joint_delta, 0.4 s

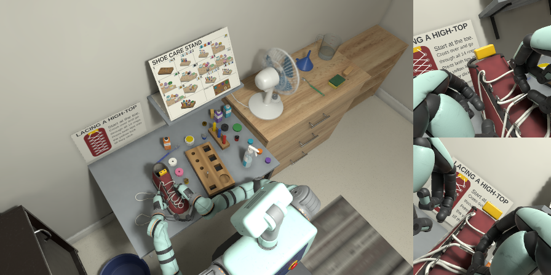R joints 48 13 -62 104 -2 -95 110, 524 70 124, 61 19 -77, 78 -3 62, 0, tips 15 32 91, 16 43 92, 5 36 54. L joints 17 15 -3 119 55 -72 38, 524 129 121, 25 -56 -79, -93 9 -35, 7, tips 14 -26 90, 15 -53 92, 6 -37 62. Torso joints 233. Base. Camera -18 365 1505, 42 -36 -83, -62 -78 3

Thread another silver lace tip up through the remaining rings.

R495516493514493479502501t500503498i500496497m500500500 L495487490537452480521499t500499500i500500500m500500500
